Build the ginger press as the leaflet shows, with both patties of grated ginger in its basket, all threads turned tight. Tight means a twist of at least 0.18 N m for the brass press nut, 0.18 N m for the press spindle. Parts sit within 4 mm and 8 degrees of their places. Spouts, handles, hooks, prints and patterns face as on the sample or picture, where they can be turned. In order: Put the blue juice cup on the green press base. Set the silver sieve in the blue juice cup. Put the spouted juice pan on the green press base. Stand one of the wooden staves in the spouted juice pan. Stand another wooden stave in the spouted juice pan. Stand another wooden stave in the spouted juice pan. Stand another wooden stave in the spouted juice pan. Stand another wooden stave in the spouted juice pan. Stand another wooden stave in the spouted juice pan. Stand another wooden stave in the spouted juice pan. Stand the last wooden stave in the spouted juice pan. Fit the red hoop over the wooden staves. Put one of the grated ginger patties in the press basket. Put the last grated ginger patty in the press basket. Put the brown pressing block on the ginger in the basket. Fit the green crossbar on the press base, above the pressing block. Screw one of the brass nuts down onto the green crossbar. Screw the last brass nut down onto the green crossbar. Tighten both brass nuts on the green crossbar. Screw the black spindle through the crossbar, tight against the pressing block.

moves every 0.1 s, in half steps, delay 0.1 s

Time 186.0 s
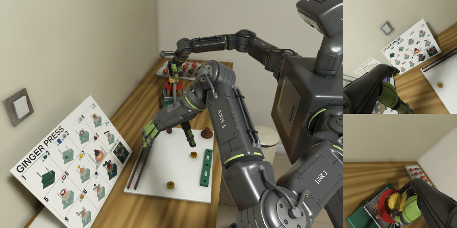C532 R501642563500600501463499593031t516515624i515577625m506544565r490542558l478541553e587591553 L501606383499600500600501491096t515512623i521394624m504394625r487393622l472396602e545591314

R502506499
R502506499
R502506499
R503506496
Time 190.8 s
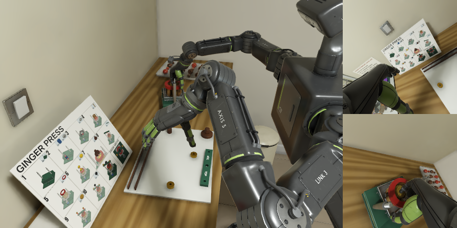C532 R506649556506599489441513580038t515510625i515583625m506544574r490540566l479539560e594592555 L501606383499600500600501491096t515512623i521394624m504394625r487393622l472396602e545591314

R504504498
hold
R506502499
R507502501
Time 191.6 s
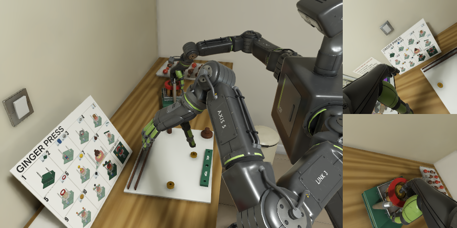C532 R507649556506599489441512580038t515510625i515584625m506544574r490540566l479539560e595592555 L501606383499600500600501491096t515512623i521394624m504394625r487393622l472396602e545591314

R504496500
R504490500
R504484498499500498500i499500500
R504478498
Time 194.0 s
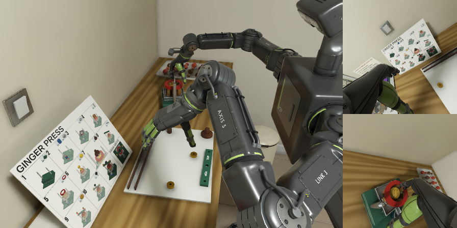C532 R507640556507599489441513579096t515488623i524606624m506606625r490540566l479539560e595590555 L501606383499600500600501491096t515512623i521394624m504394625r487393622l472396602e545591314

hold
hold
hold
R513496498t500515502i500488501m500491500
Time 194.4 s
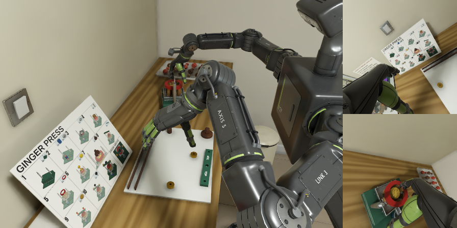C532 R507640556507599489441513579096t515488623i524606624m506606625r490540566l479539560e595590555 L501606383499600500600501491096t515512623i521394624m504394625r487393622l472396602e545591314

R524496494t500517502i500485501m500488500
R537494479501504502500t500516501i500487500m500488500
R544494459503508501500t500511500i500489500m500488500
R548498431504512500500t500511500i500488500m500488500
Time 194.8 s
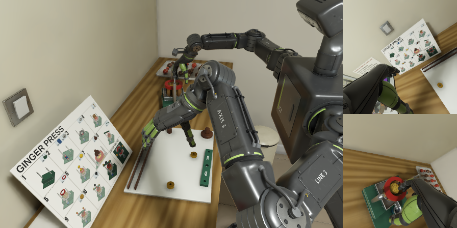C532 R514639552506599490443512581070t515506625i524589625m506592625r490540566l479539560e601591556 L501606383499600500600501491096t515512623i521394624m504394625r487393622l472396602e545591314

R544504406504516500500t500514500i500487500m500488500
R540514392505520502500t500512500i500488500m500488500
R538522389505522502500i500495500m500488500e454494490
R540530385504522500500t500502500i500495500m500495500e437494487
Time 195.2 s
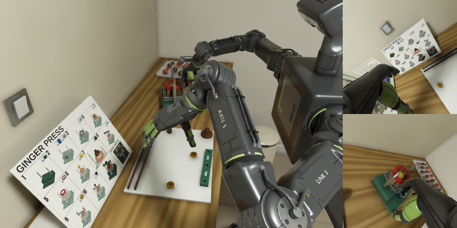C532 R523642530503600493455508589041t515520625i524575625m506577625r490540566l479539560e596591555 L501606383499600500600501491096t515512623i521394624m504394625r487393622l472396602e545591314

R542534389504520500500t500502500m500495500e425498480
R542542393505520502500t500503499i500496499m500499499r500500499l500500499e410506469
R543546395505520502500t500500499i500499500m500499500r500499500l501500500e402514462
R541548400504518500500t499500500m500499500e396514450
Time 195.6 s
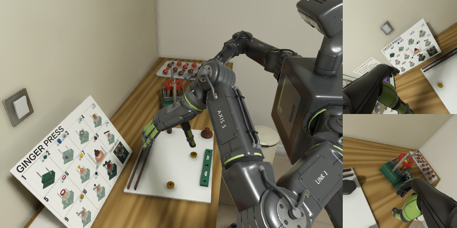C532 R532652507501600497469503595035t515522624i524571625m506573625r490540566l479539559e578592549 L501606383499600500600501491096t515512623i521394624m504394625r487393622l472396602e544592314

R537548409503516501500t500499500e399502437
R532544426503514501500e410492438 Le502496499
R526536444503512501500r500501500e428488442
R519524463501508502500e454498458
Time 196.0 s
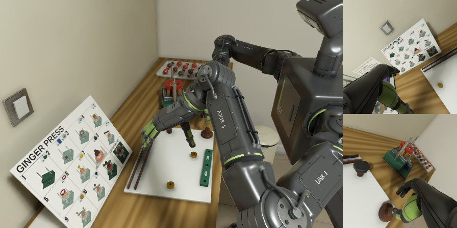C532 R539662491500600500479500598036t515522624i524572625m506572625r490540566l479539560e558592536 L501606383499600500600501491096t515512623i521394624m504394625r487393622l472396602e545591314

R511514478
R507508492500502500500
hold
hold
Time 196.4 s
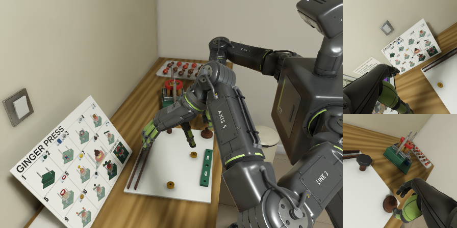C532 R540664488499600500481499598036t515522624i524572625m506572625r490540566l479539560e555593532 L501606383499600500600501491096t515512623i521394624m504394625r487393622l472396602e545591314

hold
hold
hold
R501498502
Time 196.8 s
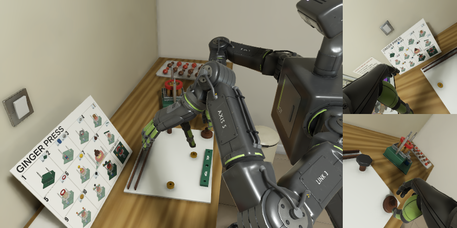C532 R540664488499600500481500598036t515522624i524572625m506572625r490540566l479539560e555593533 L501606383499600500600501491096t515512623i521394624m504394625r487393622l472396602e545591314

hold
hold
hold
R503504501
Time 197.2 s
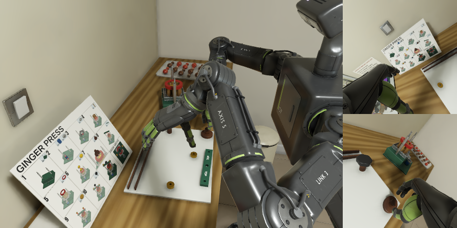C532 R540664488499600500481500598036t515522624i524572625m506572625r490540566l479539560e555593533 L501606383499600500600501491096t515512623i521394624m504394625r487393622l472396602e545591314

R502512504498500501500
R502524504
R503530501t500504500i500495500m500495500
R502526499
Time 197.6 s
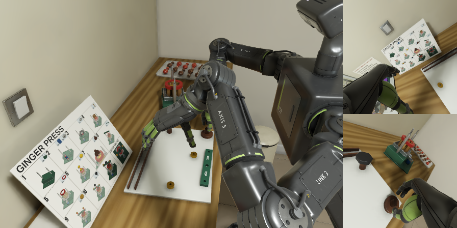C532 R540669488499600499481500598035t515522624i524571625m506572625r490540566l479539560e555596533 L501606383499600500600501491096t515512623i521394624m504394625r487393622l472396602e545591314

R502518499t500504500i500496500
Rt500504499r500500499l500500499
R503500501t500501500l499500500
Rt500503499i500497499m500498499l500500499
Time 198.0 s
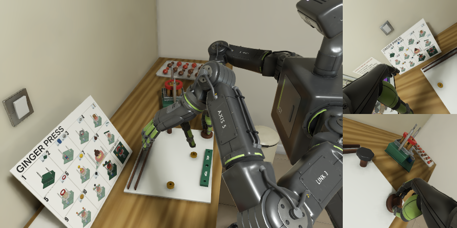C532 R540671488499600499481500598026t515527624i524567625m506567625r490540566l479539559e555597533 L501606383499600500600501491096t515512623i521394624m504394625r487393622l472396602e545591314

Rt500502501i500495500m500495500l500500501
Rr500500501
Rt500502501i500496501m500496501
Rt500504500i500495500m500495500
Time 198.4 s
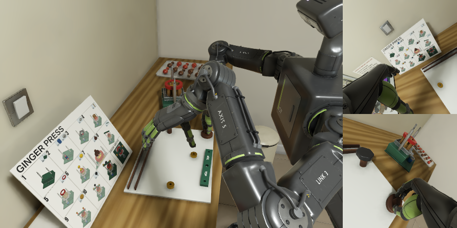C532 R540671488499600499481500598019t515529625i524563626m506563625r490540566l479539560e555597533 L501606383499600500600501491096t515512623i521394624m504394625r487393622l472396602e545591314

Rt500505500i500494500m500495500
Rt500502499i500498499m500499499
Rt500508497i499497498m500498498r500500498l500500499
Rt501514496i499495498m500495497r500500497l500500497
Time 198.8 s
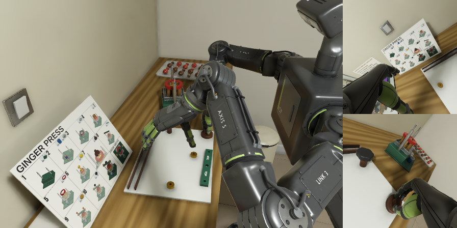C532 R540671488499600499481500598017t515529624i524561625m506561625r490540566l479539560e555597533 L501606383499600500600501491096t515512623i521394624m504394625r487393622l472396602e545591314

Rt501516496i499493498m500493498l501500497
Rt501514496m500493497r500500497
Ri498492497r500500497l501501497
hold
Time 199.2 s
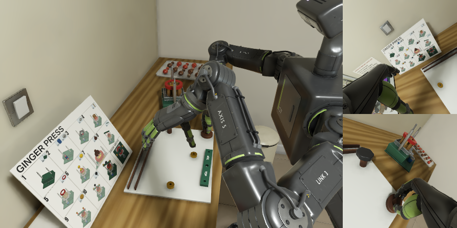C532 R540671488499600499481500598015t516531624i524560625m506561625r491540562l479539557e555597533 L501606383499600500600501491096t515512623i521394624m504394625r487393622l472396602e545591314

Rr499500497
Rr499500497l500500498
R502496499
R502488499i499493498r500501497l500500498
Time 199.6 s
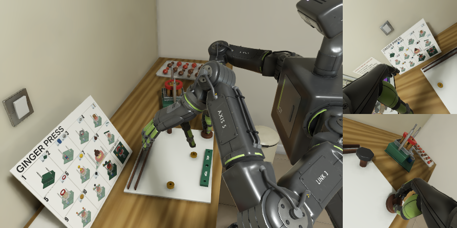C532 R540671488499600499481500598015t515531624i524560625m506561625r490540559l479540554e555597533 L501606383499600500600501491096t515512623i521394624m504394625r487393622l472396602e545591314

R501476502
R496460513l500501498
R490448530e530462528
R482438552r500501499e551452544
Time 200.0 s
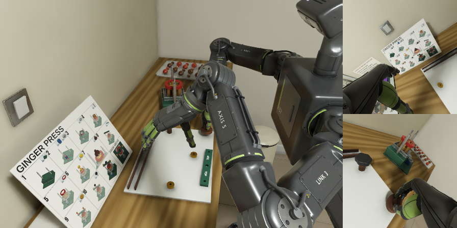C532 R539663491499600499481500598015t516531624i524560625m506561625r490541557l478541552e559592536 L501606383499600500600501491096t515512623i521394624m504394625r487393622l472396602e545591314

R473434574e573454555
R467436591 Le497504504
R465440599r499501499l500501499
R464446601
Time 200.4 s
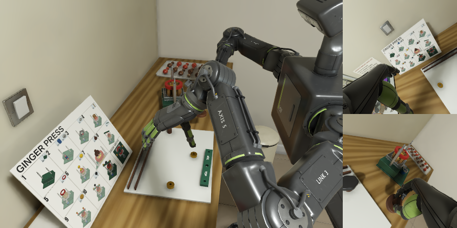C532 R532650510499600499481501598015t516531624i524560625m506561625r490542556l478541551e576585548 L501606383499600500600501491096t515512623i521394624m504394625r487393622l472396602e545591314

R461450605
R459458606501498502500
R458462607
R455468606e529496508
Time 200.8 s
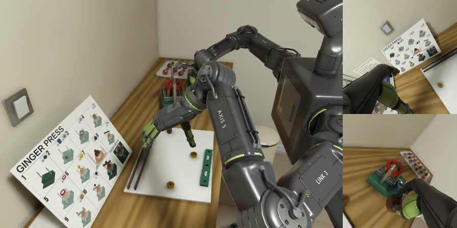C532 R522640533499600498481501598015t516531624i524560625m506561625r489542556l478542551e590585553 L501606383499600500600501491096t515512623i521394624m504394625r487393622l472396602e545591314

R450470604e510492502
R446478597e492496497
R442484590e478494493
R445492573e468492489
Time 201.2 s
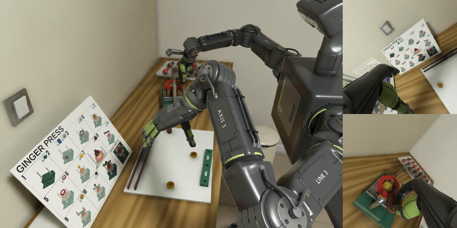C532 R510636556499600498481501598015t516531624i524560625m506561625r489542556l478542551e590584553 L501606383499600500600501491096t515512623i521394624m504394625r487393622l472396602e545591314

R451498549
R463504525
R477508507
R490504498
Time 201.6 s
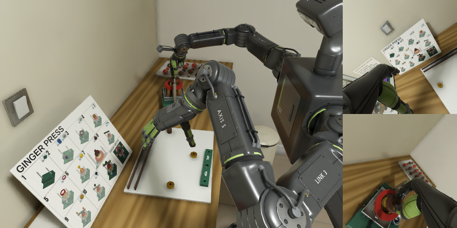C532 R502637564499600499481501598015t516531624i524560625m506561625r489542556l478542551e584583551 L501606383499600500600501491096t515512623i521394624m504394625r487393622l472396602e545591314

R498500496
hold
hold
hold
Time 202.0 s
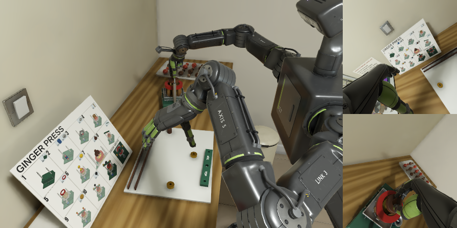C532 R501637564498600499481501598015t516531624i524560625m506561625r489542556l478542551e584583551 L501606383499600500600501491096t515512623i521394624m504394625r487393622l472396602e545591314

hold
hold
R502496495
hold
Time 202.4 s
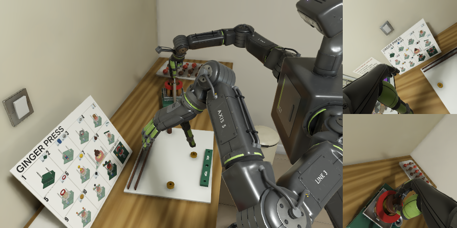C532 R501637563498600499481501598015t516531624i524560625m506561625r489542556l478542551e584583551 L501606383499600500600501491096t515512623i521394624m504394625r487393622l472396602e545591314

hold
hold
R504504498
R504510498501500502500
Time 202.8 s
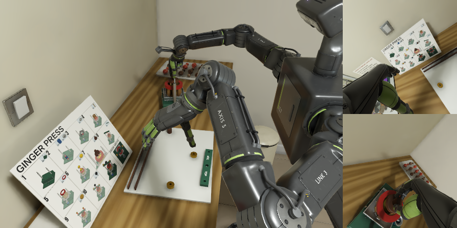C532 R501637563498600499481501598015t516531624i524560625m506561625r489542556l478542551e584584551 L501606383499600500600501491096t515512623i521394624m504394625r487393622l472396602e545591314

R504510498
R504508498
R502508499
R502510499
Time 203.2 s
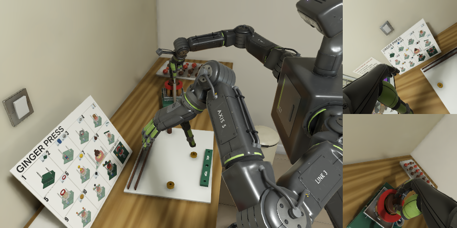C532 R501640563498600499481500598015t516531624i524560625m506561625r489542556l478542551e584585551 L501606383499600500600501491096t515512623i521394624m504394625r487393622l472396602e545591314

R502510499
R504510498
R503510496
R501510497
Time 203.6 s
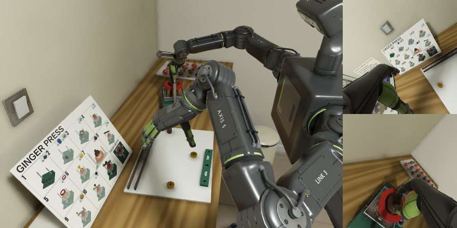C532 R502643563498600499481500598015t516531624i524560625m506561625r489542556l478542551e584585551 L501606383499600500600501491096t515512623i521394624m504394625r487393622l472396602e545591314

hold
hold
R504498498
hold
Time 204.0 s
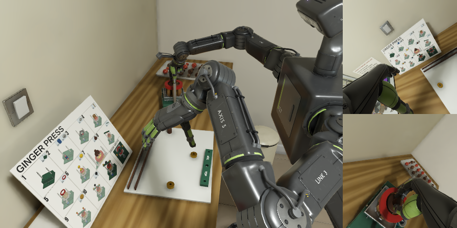C532 R501644563498600499481500598015t516531624i524560625m506561625r489542556l478542551e584586551 L501606383499600500600501491096t515512623i521394624m504394625r487393622l472396602e545591314

hold
hold
Rt502514496m500494498r500501500
hold
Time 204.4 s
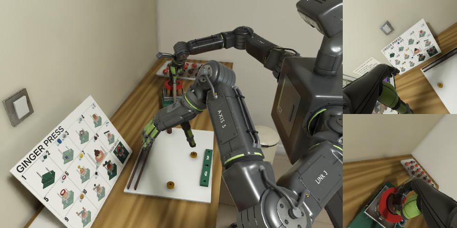C532 R502644563498600499481500598015t516531624i524560625m506561625r489543556l478542551e584586551 L501606383499600500600501491096t515512623i521394624m504394625r487393622l472396602e545591314

hold
Rt501507498i499496499m500497499
R502496499t499500500i500499500m500499500r500499500
Rt500498500i500502500m500502500
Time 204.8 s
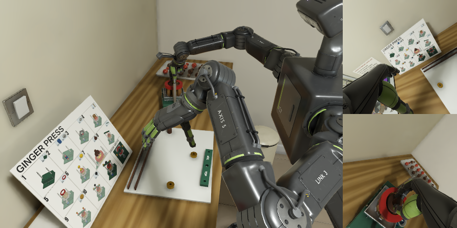C532 R502644563498600499481500598016t516530624i524561626m506561625r490543556l478542551e584586551 L501606383499600500600501491096t515512623i521394624m504394625r487393622l472396602e545591314

Rt500496500i500504500m500504500
Rt500493500i500510500m500509500r500499502l500499501
Rr500497503l501498505
Rt499497500i499505500m500505500r500499506l500499504
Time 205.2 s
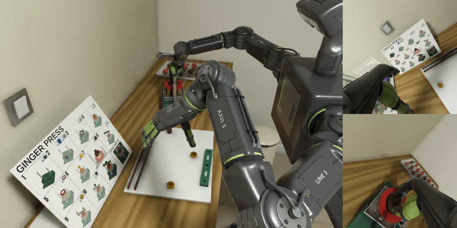C532 R502644563498600499481500598030t516524624i524569626m506569625r490541558l478541552e584586551 L501606383499600500600501491096t515512623i521394624m504394625r487393622l472396602e545591314

Rr500499504l501498504
R504494498t500495500i499505500m500505500r500500503l501499504
R504484498t500495500i500505500r500500502l501499504
R503472496r500500502
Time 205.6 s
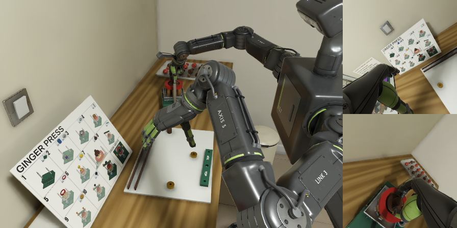C532 R502643563498600499481500598039t515520624i523574626m506574625r490540562l479539557e584586551 L501606383499600500600501491096t515512623i521394624m504394625r487393622l472396602e545591314

R505460493m500502500r500500502
R513454482500498500500r500500502l500500501
R527460460500496500500r500500502e518486504
R541474434500494500500r500500502e523490506
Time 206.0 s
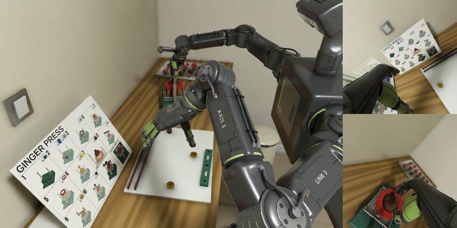C532 R505635559497600499479500598042t515518624i524575626m506576625r490540565l478539559e587583552 L501606383499600500600501491096t515512623i521394624m504394625r487393622l472396602e545591314

R550492412500492500500e524502508
R552504395500488500500e513504504
R549514388500484500500
R542520384499482498500
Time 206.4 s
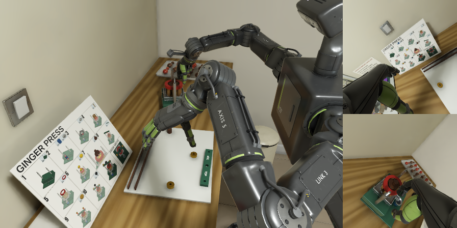C532 R515635538497600500470499596042t515518624i524575626m506576625r490540566l478539559e591584553 L502606383499600500600501491096t515512623i521394624m504394625r487393622l472396602e545591314

R535526384499480498500
R531528381499476498500e455490482
R529530380499474498500e443486475
R525532382500474500500e430490468
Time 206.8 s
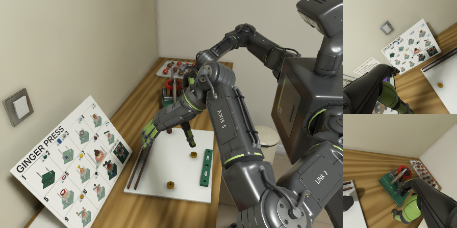C532 R522642512497600500454499589042t515518624i524575626m506576625r490540566l478539559e582582550 L501606383499600500600501491096t515512623i521394624m504394625r487393622l472396602e544591314

R522534384500472500500e422494461
R521534382499470498500
R519536383499468498500
R517536384500466500500
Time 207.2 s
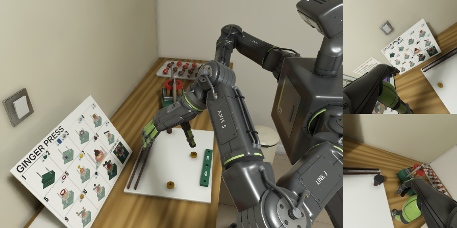C532 R527650487498600500436498577042t515518624i524575626m506576625r490540566l478539559e563582539 L501606383499600500600501491096t515512623i521394624m504394625r487393622l472396602e544591314

R516538386500464500500e414516418
R516540386500462500500e420520413
R516542386500460500500e429528413
R517544388499458498500e440530407
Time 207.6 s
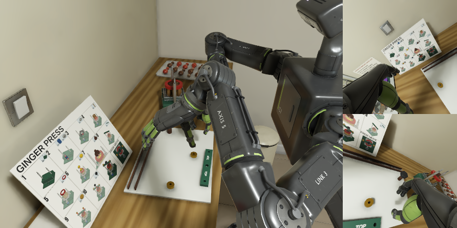C532 R530659462498600500417498555042t515518624i524575626m506576625r490540566l478539559e545587519 L501606383499600500600501491096t515512623i521394624m504394625r487393622l472396602e545591314

R517542397500458500500
R518538408498462501500
R517534427498468501500
R513526446500476500500
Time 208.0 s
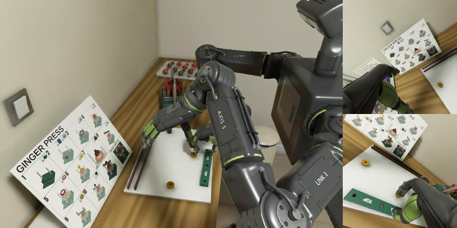C532 R533668441498600500405498530042t515518624i524575626m506576625r490540566l478539559e537594501 L501606383499600500600501491096t515512623i521394624m504394625r487393622l472396602e545591314

R511518465500482500500e490506467
R507510483498490501500e495498482
R504502494e499504498
Re501504502
